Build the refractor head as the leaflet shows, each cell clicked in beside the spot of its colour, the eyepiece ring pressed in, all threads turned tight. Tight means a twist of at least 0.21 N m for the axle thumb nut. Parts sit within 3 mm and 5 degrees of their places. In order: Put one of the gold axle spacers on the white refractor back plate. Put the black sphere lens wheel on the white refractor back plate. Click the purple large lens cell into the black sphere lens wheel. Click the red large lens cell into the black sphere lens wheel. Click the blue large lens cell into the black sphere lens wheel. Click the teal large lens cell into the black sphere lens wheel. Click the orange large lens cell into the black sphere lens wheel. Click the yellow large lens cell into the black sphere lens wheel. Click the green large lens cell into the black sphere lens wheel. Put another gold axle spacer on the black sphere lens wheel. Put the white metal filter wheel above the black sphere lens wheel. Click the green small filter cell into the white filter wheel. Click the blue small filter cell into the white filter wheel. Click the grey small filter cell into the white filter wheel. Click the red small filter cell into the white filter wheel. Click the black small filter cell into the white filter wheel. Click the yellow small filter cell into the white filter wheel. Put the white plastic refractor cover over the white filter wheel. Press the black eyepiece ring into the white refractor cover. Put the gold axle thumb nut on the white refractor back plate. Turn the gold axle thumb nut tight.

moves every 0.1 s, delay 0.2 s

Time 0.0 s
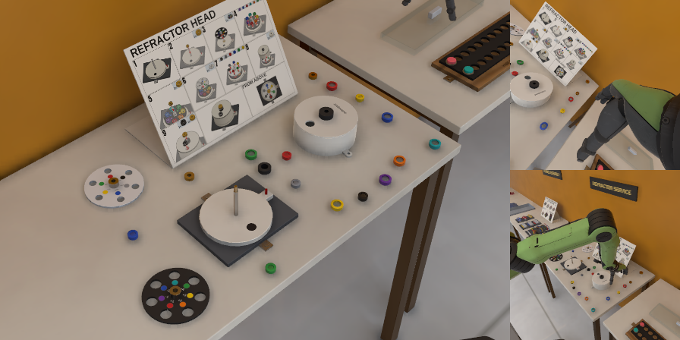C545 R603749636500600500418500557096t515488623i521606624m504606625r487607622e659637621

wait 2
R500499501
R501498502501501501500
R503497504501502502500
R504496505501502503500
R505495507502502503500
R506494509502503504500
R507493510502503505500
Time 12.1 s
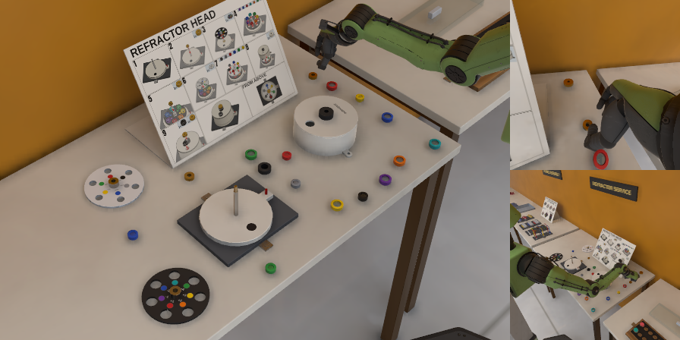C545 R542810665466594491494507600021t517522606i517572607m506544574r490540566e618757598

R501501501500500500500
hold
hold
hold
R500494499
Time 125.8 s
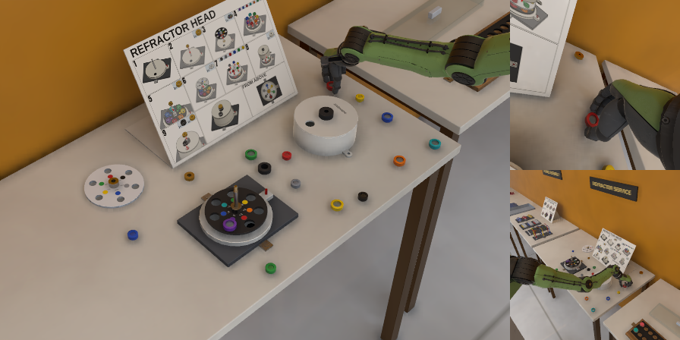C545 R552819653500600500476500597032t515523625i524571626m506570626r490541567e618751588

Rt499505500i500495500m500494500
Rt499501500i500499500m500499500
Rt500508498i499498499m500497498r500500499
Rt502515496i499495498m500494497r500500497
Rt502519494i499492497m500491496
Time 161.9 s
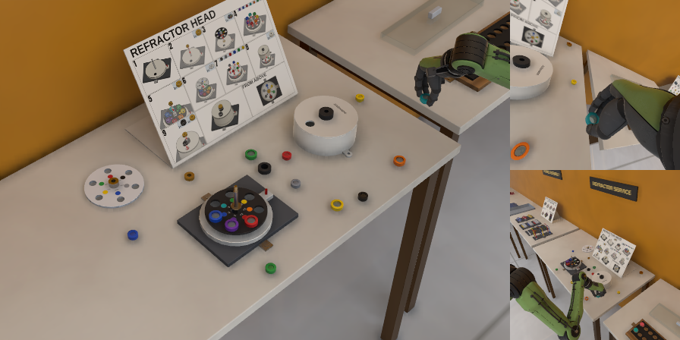C545 R601790608500600500474500597021t515528624i524564626m506565625r490542556e678767580

R497499505
hold
hold
hold
B500500503
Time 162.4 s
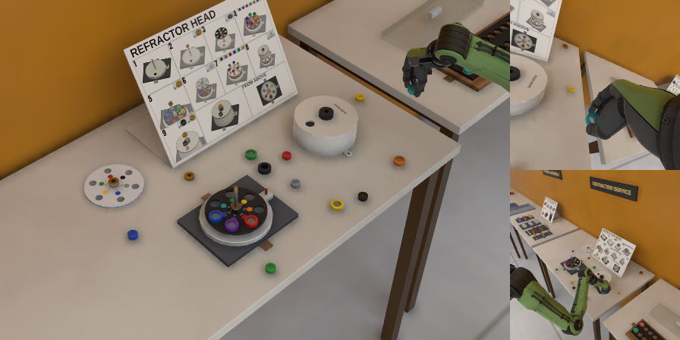C545 R597790614500600500477500597021t515528624i524564626m506564625r489543555e672766581

B500500511
B500500523
R499500499 B500500536
B500500547
B500500556
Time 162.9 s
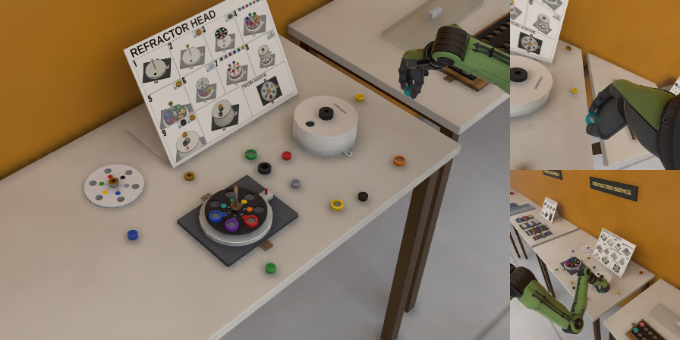C545 R593790611500600500474500597021t515528624i524564626m506564625r489543555e669766581

R499499499 B500500563
B500500570
B500500574
B500500576
B500500577
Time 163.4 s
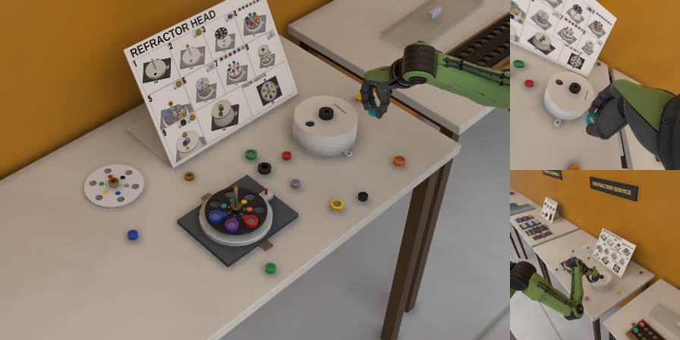C545 R568790590500600500453500588021t515528624i524564626m506564625r489543555e649766578

B500500575
B500500571
B500500566
B500500559
B501500550
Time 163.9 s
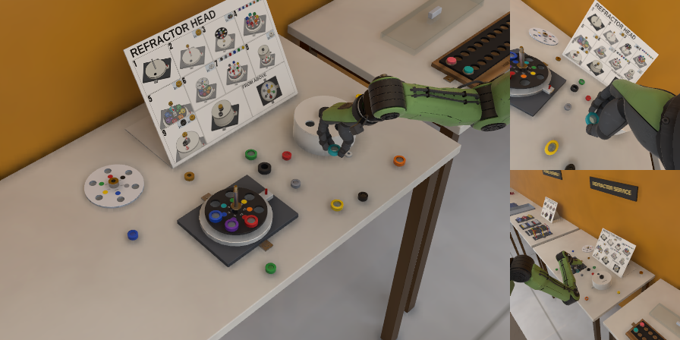C545 R543790556500600500430500572021t515528624i524564626m506564625r489543555e625766567

B501500540
B500500528
R501500501 B500500516
B502500505
B508500500
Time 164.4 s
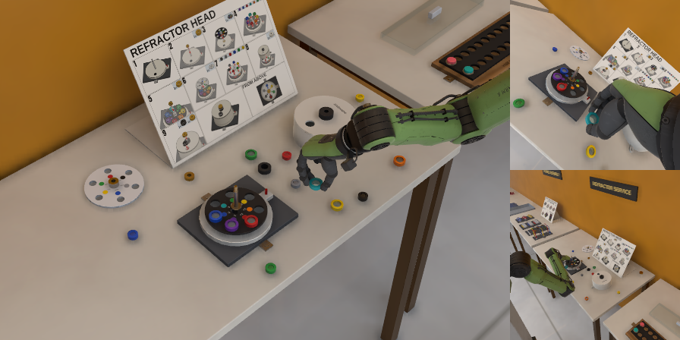C545 R533790532500600500419500558021t515528624i524564626m506564625r489543555e612766557

R499501500 B519500499
B531500500
B541500501
B550500501
B557500501
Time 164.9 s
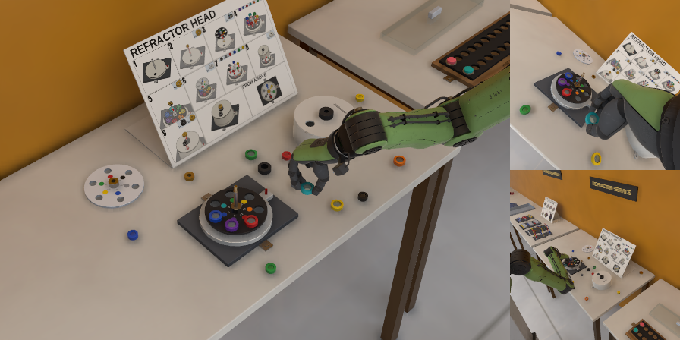C545 R529789529499600500418500558021t515528624i524564626m506564625r489543555e605766554

B562500501
B565500501
B566500501
B564500501
B561500500
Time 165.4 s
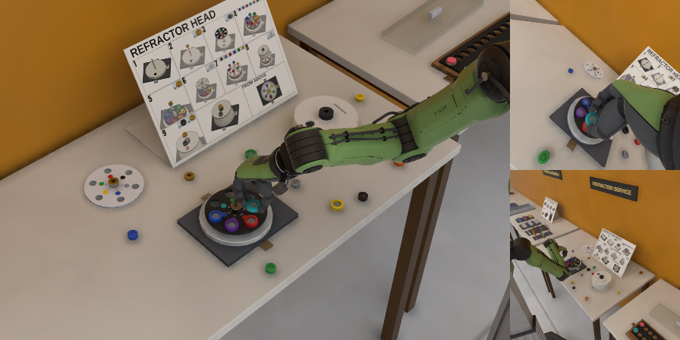C545 R497790515500600500418500558021t515528624i524564626m506564625r489543555e576766541

B556500500
B549500500
B540500500
B530500500
B519500500
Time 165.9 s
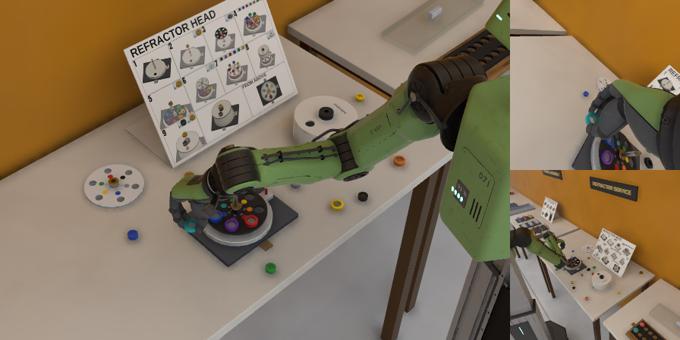C545 R470790503500600500418500558021t515528624i524564626m506564625r489543555e546766528

hold
B501500491
B499500474
B500500456
R500500501500500500500 B500500444
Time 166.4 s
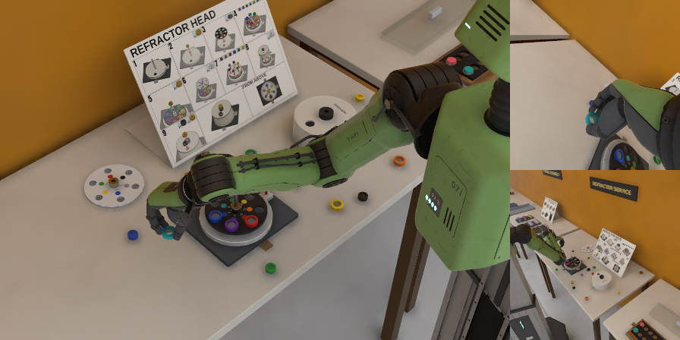C545 R460790500500600500419500558021t515528624i524564626m506564625r489543555e538766525

B500500437
R501500501 B500500434
B500500437
B500500446
B500500459
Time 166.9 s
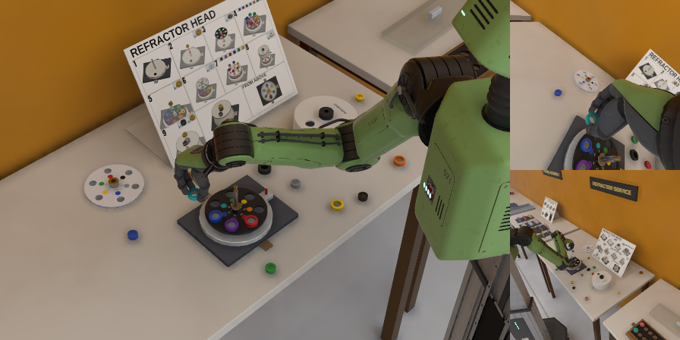C545 R472790528500600500432500574021t515528624i524564626m506564625r489543555e554766537

R499500499 B500500476
hold
R499499498
hold
hold
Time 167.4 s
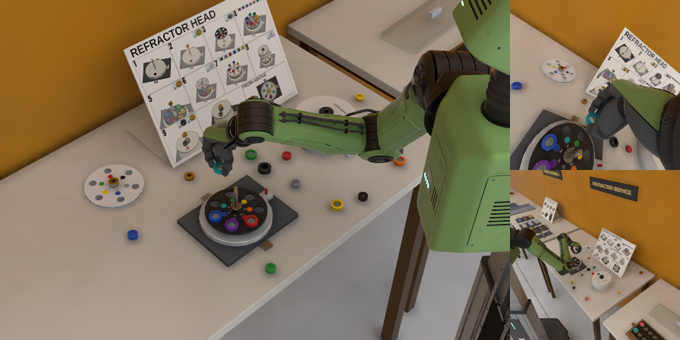C545 R483790544500600500443500582021t515528624i524564626m506564625r489543555e565766542

R500500501
hold
hold
R499505497500497500500
R498511495500493500500
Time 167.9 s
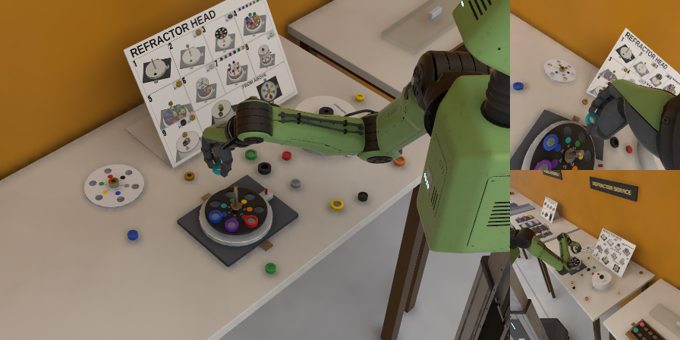C545 R482790544500600500442500582021t515528624i524564626m506564625r489543555e564766542

R496519492500490500500
R495524490500488500500
R496524491500489500500
R498521494500491500500
R499515496500494500500
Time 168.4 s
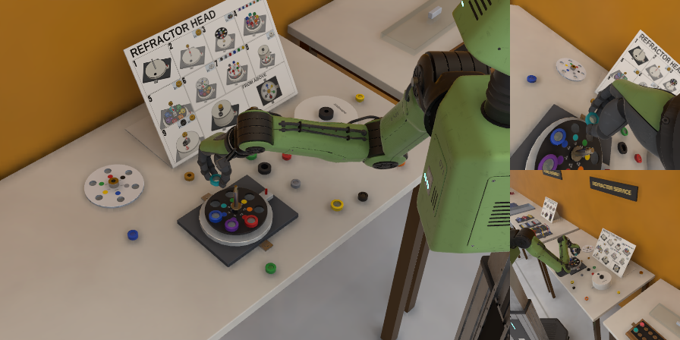C545 R480797541500600500431500573021t515528624i524564626m506564625r489543555e568769539

R499509498
R500505500
R500502500500500501500
hold
hold
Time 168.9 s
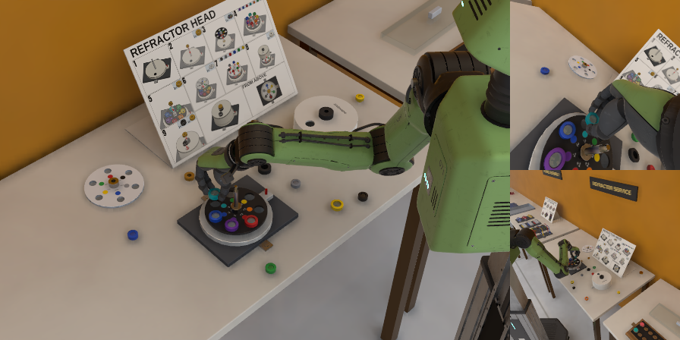C545 R480804539500600500425500566021t515528624i524564626m506564625r489543555e570770537

hold
R500505499500499500500
R501509498499499501500
R501509498499499501500
R500506499
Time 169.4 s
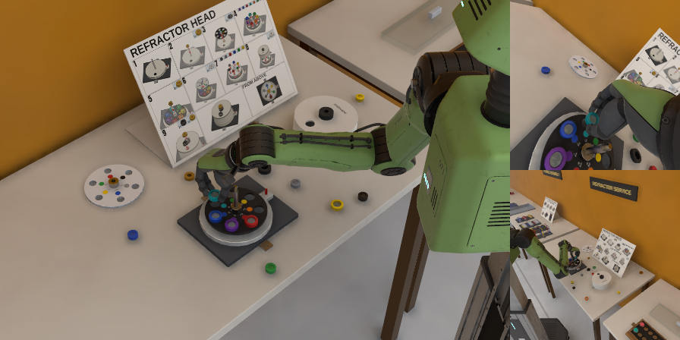C545 R480806539500600500424500565021t515528624i524564626m506564625r489543555e571770537

R500505500500499500500
R500504500500499500500
R500503500500499500500
hold
R500501499500499500500
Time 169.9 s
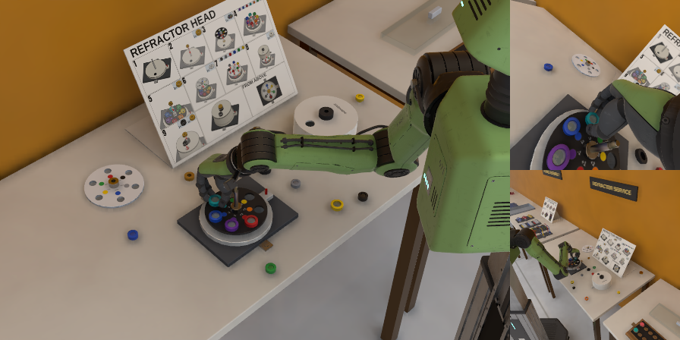C545 R480809539499600499423500564021t515528624i524564626m506564625r489543555e572771537

R499501498
R499500497500499500500
R499500497500499500500
hold
hold
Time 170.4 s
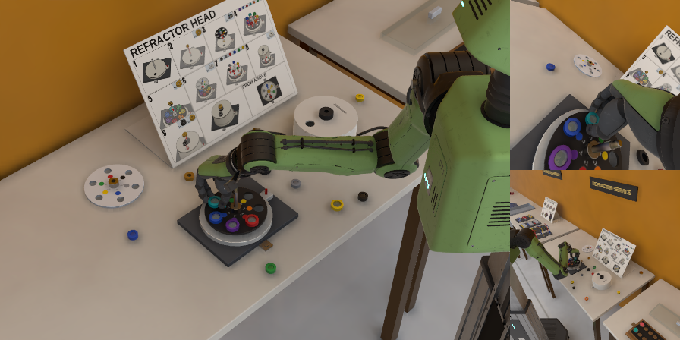C545 R479809538499600499422500563021t515528624i524564626m506564625r489543555e572771536

hold
R500499500501499499500t501509498i499494499m500496499
R500499500501498499500t499500500i500499500m500499500
R500499500t500498500i500501500m500501500
R500498500t500497500i500503500m500503500
R500496500t500497500i500504500m500504500
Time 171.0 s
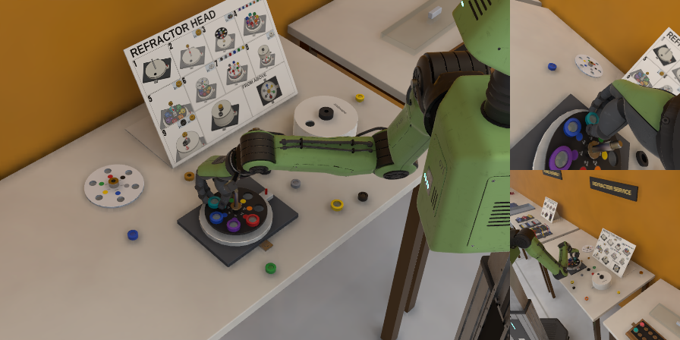C545 R479809538500600500421500562022t515527625i524565626m506565625r489543555e572771536

R500495500500501500500t500497500i500504500m500504500
R500494501500502500500t500499500i500504500m500502500r500499504
R499494503500502500500i499502499r500499505
Ri499500499r501499505
R499499501500501500500t501500500r501499506
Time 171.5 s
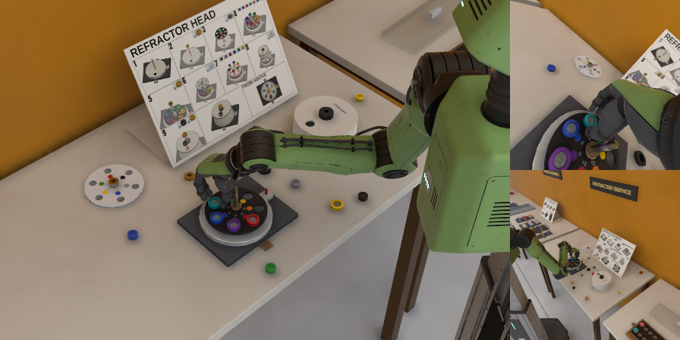C545 R479807538500600500422500562031t514523625i524570626m506570625r489542556e571771536

R500500500
Rr500499504
Rt500505500i500496500m500496500
Rt500506500i500495500m500495500
Rt500506500i500495500m500495500r500500501
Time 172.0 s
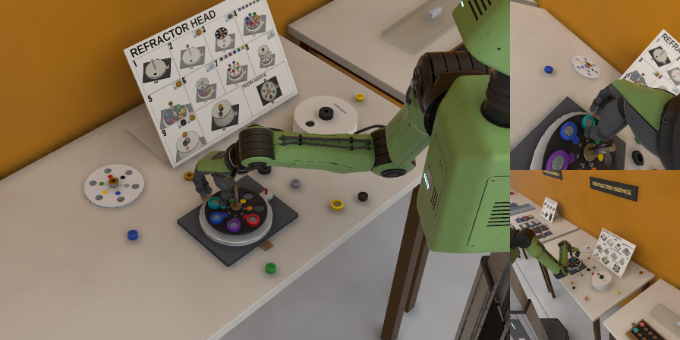C545 R479806538500600500423500564031t515523625i523570625m506570625r490541565e571771536

R500502500500499500500t500505500i500495500m500495500
R500504500t500505500i500495500m500495500
R500506499500499500500t500505500i500495500m500495500
R500508500500498500500t500505500i500495500m500494500
R501511501500498499500t500506500i500495500m500499500
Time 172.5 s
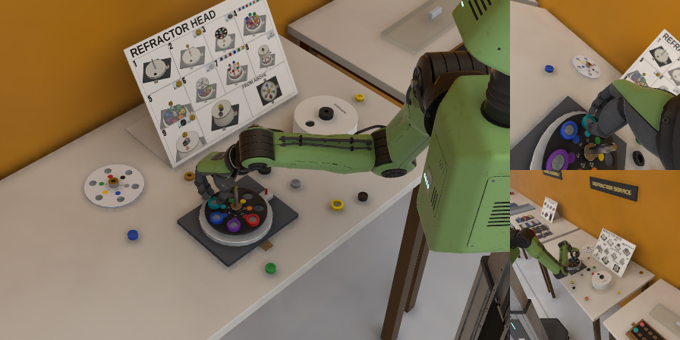C545 R479807538500600500422500563015t515532625i523562625m506562626r490540566e571771536

R501513501500498499500t501507499i500495500
R500514502t501508499i500494499
Ri500498499
Rt501508499
hold
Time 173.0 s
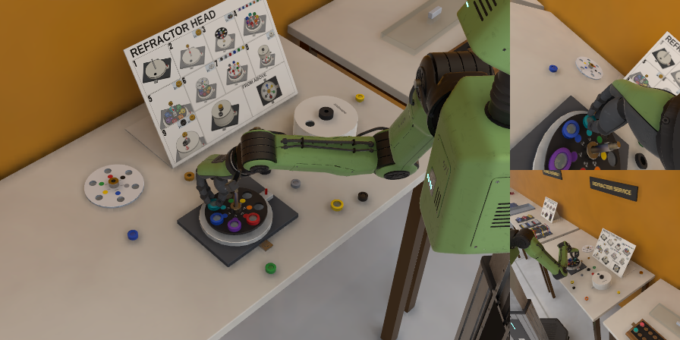C545 R479808537499600500420499560011t514534625i524558626m506562627r490540566e571771535

R501512505t502499499i499503499m500498498
R501503506500503499500t503488498i501513499m500507498
R500491506500506499500t503481498i500515499m500511498
R500472504500508500500t502479499i499514500m500511499
R504457501500510501500t500491500i499505500m500505500
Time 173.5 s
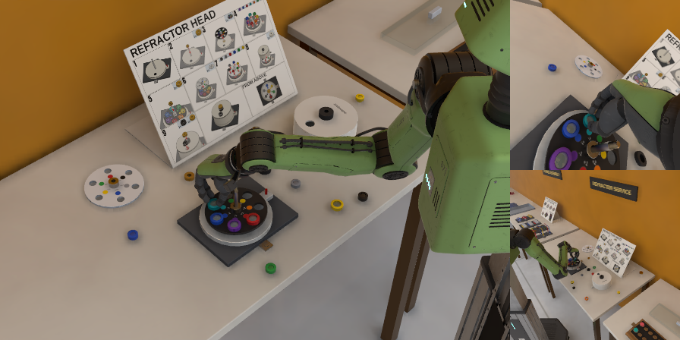C545 R479808538501600500422501563020t515531624i524566625m506566625r490540566e571771535

R514456499500511500500t499500501i500500501m500500501
R522463499500511500500t499504501i500498500
R522478500500509500500
R519493500500506499500t500502500i500499500
R511499500
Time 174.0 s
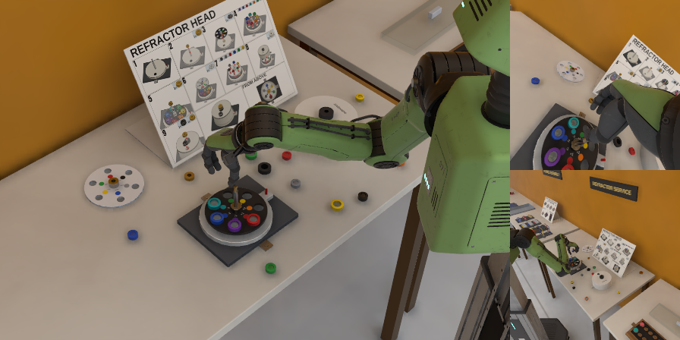C545 R485788538499600500435499576039t515519624i524573625m506573626r490540566e568768540

hold
hold
hold
hold
R501500500 B500500499
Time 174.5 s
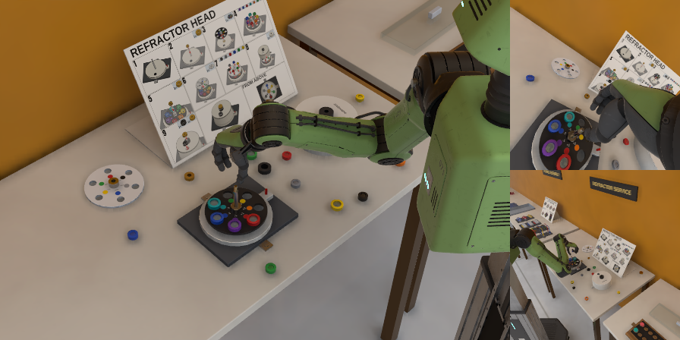C545 R489787538500600500438500579038t515520624i524573625m506573626r490540566e570767542

B498500493
B494500482
B490500469
B486501456
R502500501 B483501446
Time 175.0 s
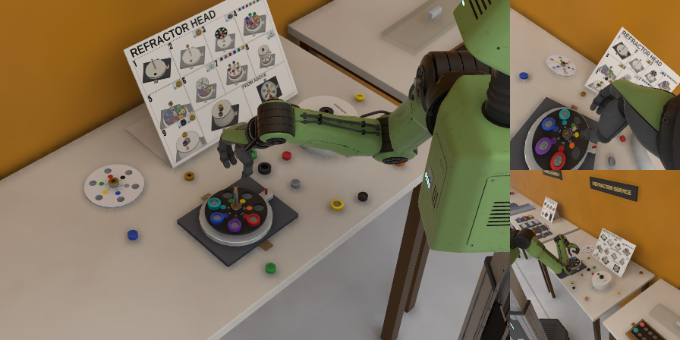C545 R494788542501600500441500581038t515520624i524573625m506573626r490540566e573767543

B480501438
R501500500 B478501432
B477502427
B476502425
B476502426
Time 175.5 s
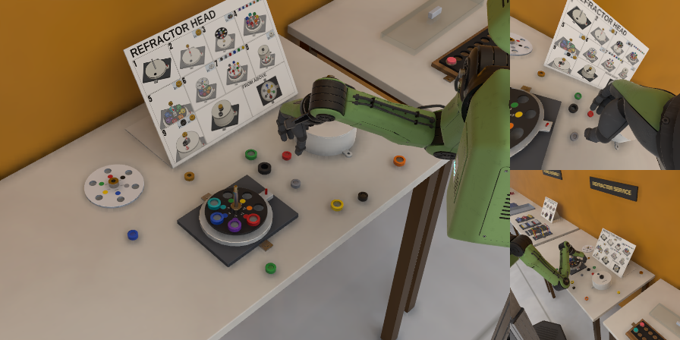C545 R526788564501600500461500592038t515520624i524573625m506573626r490540566e601767546

B477502429
B478501433
B480501441
B484501448
B488501459
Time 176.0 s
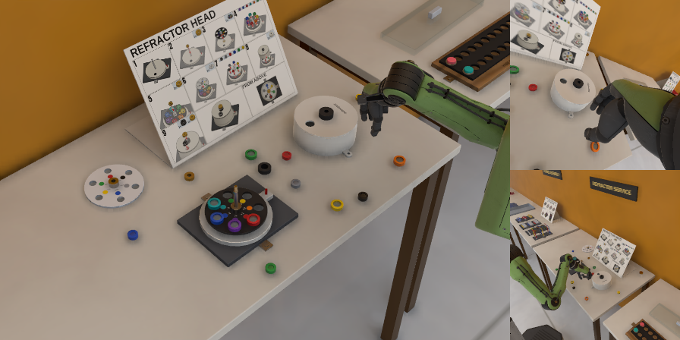C545 R571788579500600500487500599038t515520624i524573625m506573626r490540566e639767542

B491501471
R498500500 B494500485
hold
R498499500
hold
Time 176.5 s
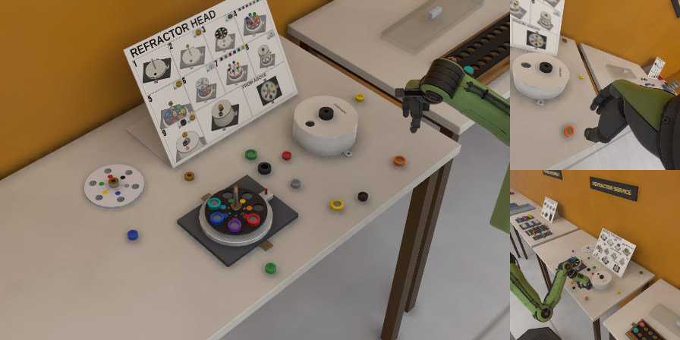C545 R590788581500600500498500600038t515520624i524573625m506573626r490540566e656767536

hold
hold
R500509500500497500500
R498519500500494500500
R497530500500491500500
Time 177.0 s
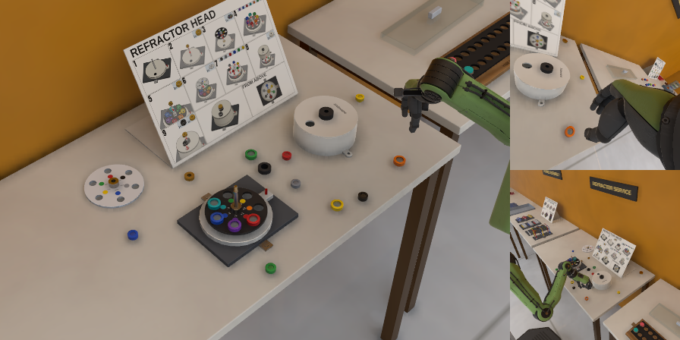C545 R590788581500600500497500600038t515520624i524573625m506573626r490540566e656767536

R497536500500488501500
R498534499500489501500
R499527499500492501500
R499517500500495500500
R499509500500497500500
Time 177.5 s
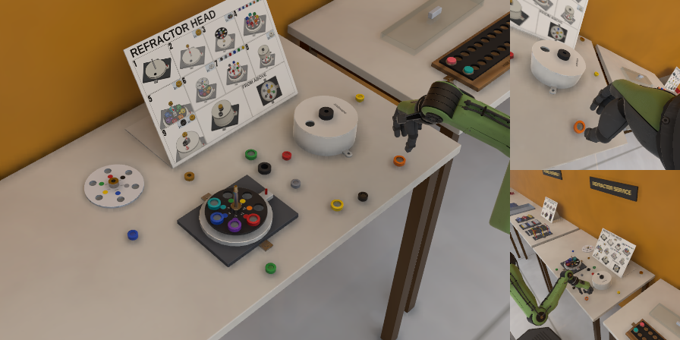C545 R588804581500600500480500598038t515520624i524573625m506573626r490540566e661769530

R499504500
R500502500
hold
hold
hold
R500509500500497500500
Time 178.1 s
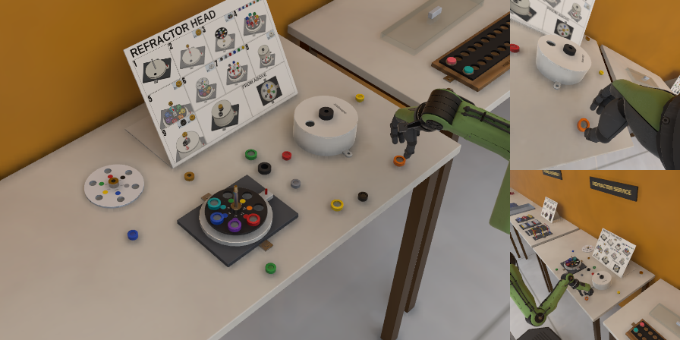C545 R588808581500600500476500597038t515520624i524573625m506573626r490540566e662770528

R500518500500495500500
R500520500500495500500
R499518500500496501500
R499514500500497500500
R500508500500498500500
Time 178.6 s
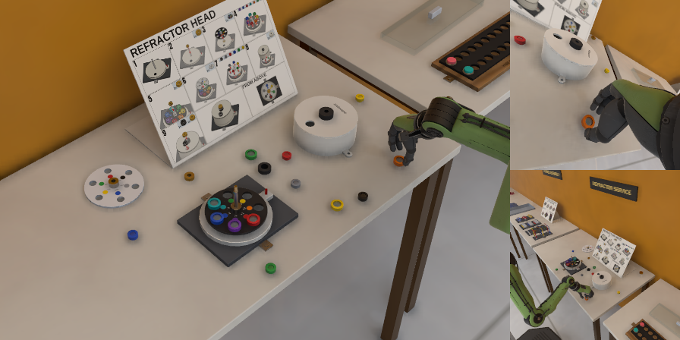C545 R588815582500600500470500595038t515520624i524573625m506573626r490540566e663770526

R500503500
hold
hold
R500500500t500503500i500495500m500495500
Rt500504500
Rt500504500i500494500m500494500
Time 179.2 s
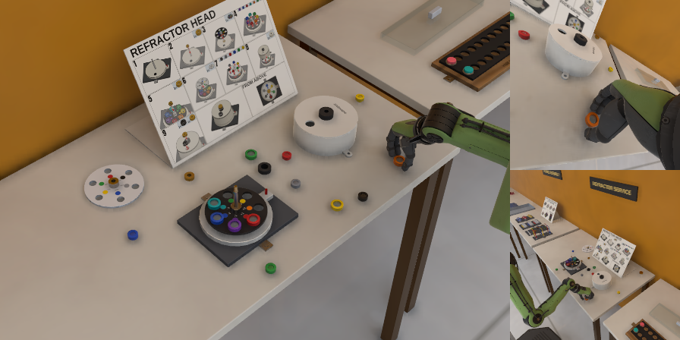C545 R588818582500600500468500595037t515520624i524572625m506573626r490540566e663771525

Rt500504500i500494500m500494500
Rt500503500i500494500m500494500
Rt500504500i500494500m500494500
Rt500501500i500498499m500499499
Rt500507498i499497498m500497498r500500499
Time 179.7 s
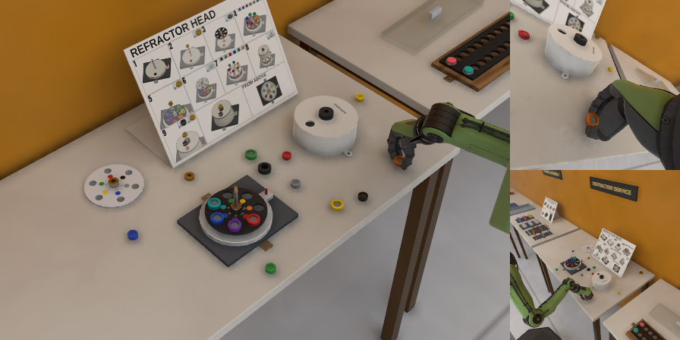C545 R588818582500600500468500595024t515524624i524564626m506564626r490540566e663771525

Rt501515496i499494498m500495497r500500497
Rt502518495i498492498m500493497
R500499500m500492497r500500497
R500492500500501500500i498491497r500500497
R499483500500503500500r500500497
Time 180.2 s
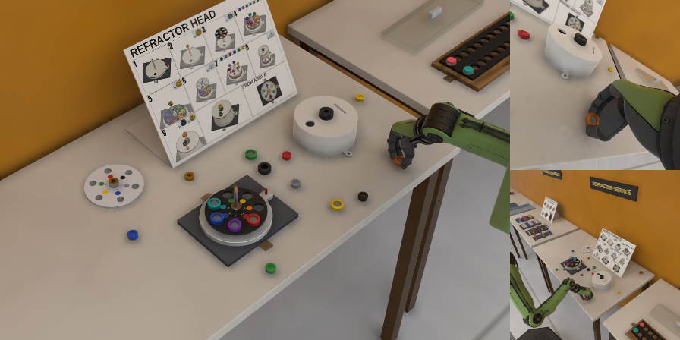C545 R588818582500600500468500595022t515526624i524563625m506563625r490540564e663771525

R495474499500504500500r500500497
R490469498500503500500
R480471496500498500500m499492497r500501497
R471478493500493500500
R468487492500489500500
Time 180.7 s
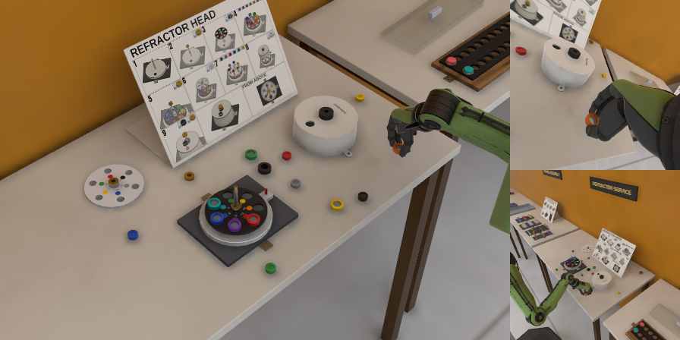C545 R585807581500600501472499596021t515526624i523563625m507563625r490540559e661771527

R470495493500489499500r500501498
R477499494500491500500
R485500496500494500500
R493500498
hold
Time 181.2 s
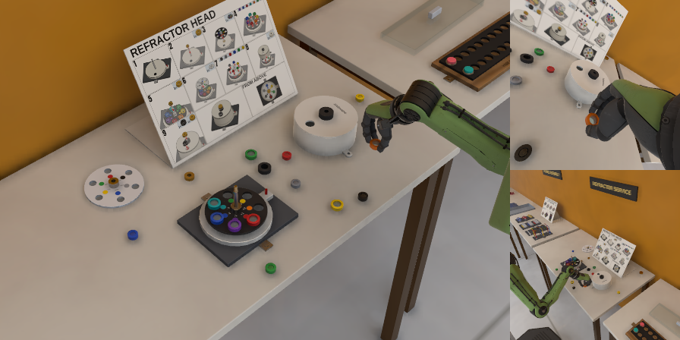C545 R570802578500600500456500590021t515526624i523563625m506562625r490542556e647774525

hold
B500500501
B501500509
B503500524
R498500499 B505500541
B506500554
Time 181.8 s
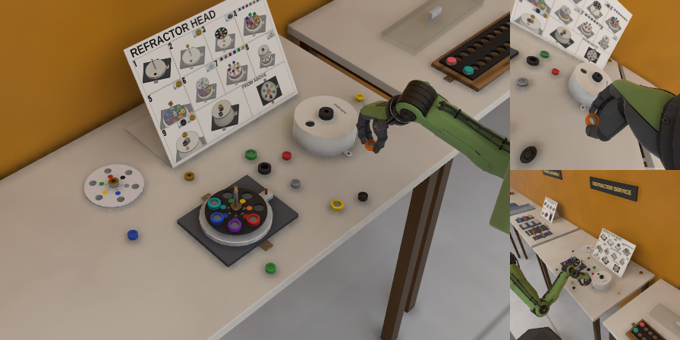C545 R567802576500600500453500588021t515526624i523563625m506562625r490542556e644775525

B508500563
B508501568
R499500500500500500500 B508501567
B507500561
B506500551
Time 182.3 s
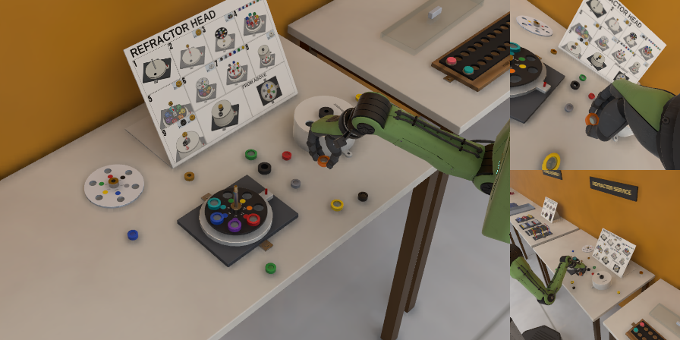C545 R537802561500600500435500576021t515526624i523563625m506562625r490542556e625775528

R501499499 B505500538
R502499500 B503500521
hold
R502500501t501517496r500501500
hold
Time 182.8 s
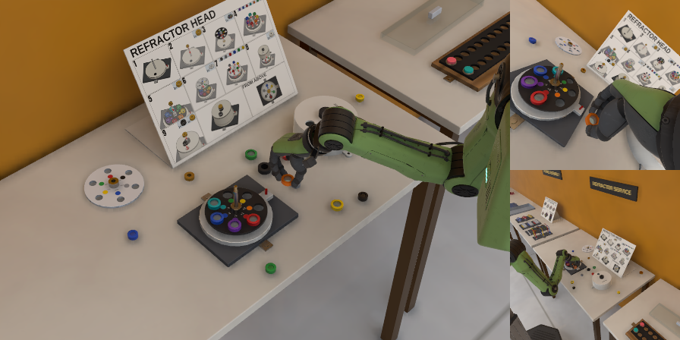C545 R519802548500600500424500565021t515526624i523563625m506562625r490542556e609775527

hold
hold
R497492498
R493485495500499500500
R484486488500494500500
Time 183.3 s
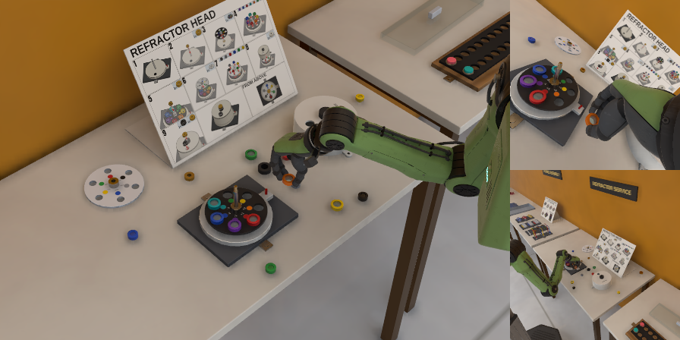C545 R520801548500600500425500566021t515526624i523563625m506563625r490543556e609775527

R474492481500489500500
R469500478500487500500
R469508478500486500500
R478515484500490500500
R488518491500494500500
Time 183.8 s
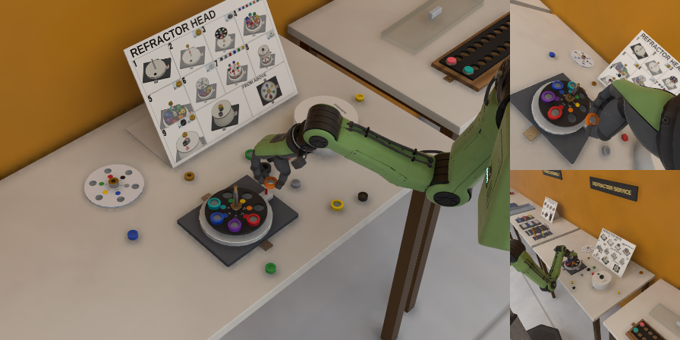C545 R508797540500600500415500553021t515526624i523563625m506563625r490543556e599775521

R496515496
R499509498
R500505499
R500502500500500500500
hold
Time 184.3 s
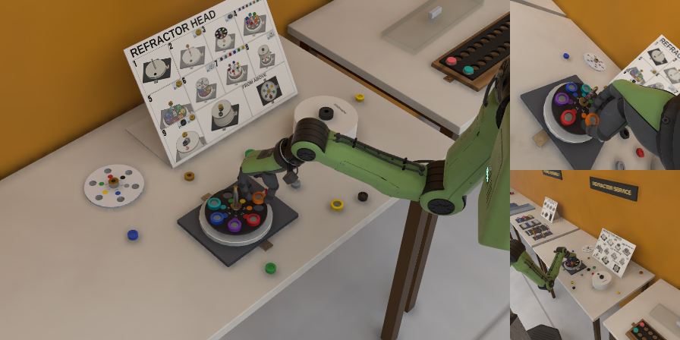C545 R503804536500600500411500545021t515526624i523563625m506563625r490543556e595776516

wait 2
R501504499
R501509499499501500500
R501509499
R500506500
R500505500t501517495i499492498m500493498
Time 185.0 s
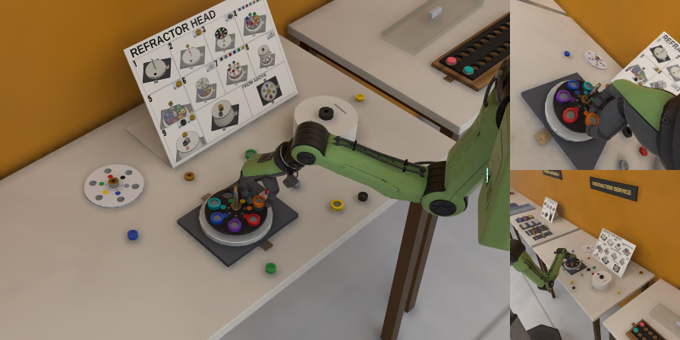C545 R503807536500600499411501546021t515526624i523563625m506563625r490543556e596776516

R500505500
hold
R500502500
hold
R500501500500500500500
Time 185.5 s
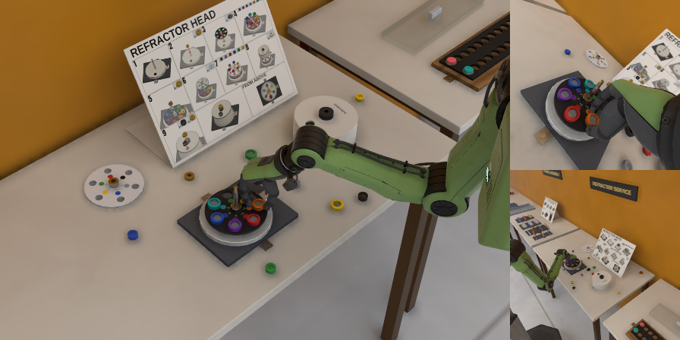C545 R503809536500600499411501546021t514527624i524563626m506563626r490543556e596776515

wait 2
R500500499501499500500t501508498i500495498m500496498
R500500499501498500500t501500500i500499500m500499500
Rt500499500i500502500m500502500
R500499500t500498500i499503500m500503500
R500497500t500497500i500504500m500504500
